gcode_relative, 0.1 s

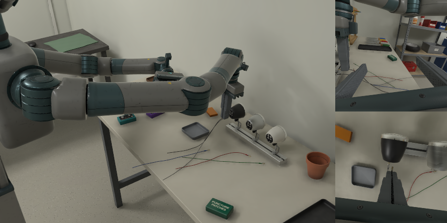R 762 -257 119, -2 11 -99, -11 -99 -10, 2. L 639 -126 200, -34 -93 -14, -91 29 30, 128. Camera -169 -1181 912, 50 71 -50, 79 -61 -7

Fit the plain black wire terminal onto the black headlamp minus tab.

T1 G91 G1 X0.5 Y0.1 Z-3.1 A0.0 B0.0 C0.0 S0.0
